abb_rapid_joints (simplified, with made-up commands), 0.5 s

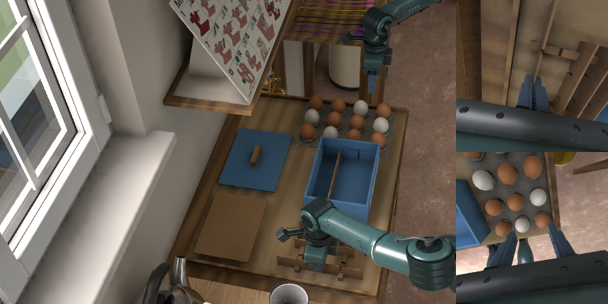R joints 121 74 -114 116 -80 91 -129, 384 -341 171, 0 0 -100, -18 -98 0, 53. L joints 95 32 -113 80 -82 71 -145, 535 189 37, 0 0 -100, -19 -98 0, 3. Torso joints 397. Base. Camera 513 1111 1428, 15 -68 -72, -99 -10 -11
T_ROB_R: MoveAbsJ [120.8,73.9,-114.2,116.4,-80.4,91.2,-128.6], v10, fine, tool0;
T_ROB_R: g_MoveTo 53.4;
T_ROB_L: MoveAbsJ [95.2,32.1,-112.8,79.9,-81.7,71.3,-145.5], v10, fine, tool0;
T_ROB_L: g_MoveTo 2.5;
Set_torso [397.2];
Set_base [0.0,0.0,0.0];

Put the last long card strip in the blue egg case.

T_ROB_R: MoveAbsJ [120.9,73.9,-114.1,116.4,-80.3,91.4,-128.7], v10, fine, tool0;
T_ROB_L: MoveAbsJ [101.7,32.7,-112.3,81.8,-77.6,76.0,-144.9], v150, fine, tool0;
T_ROB_L: g_MoveTo 0.3;
Set_torso [395.9];
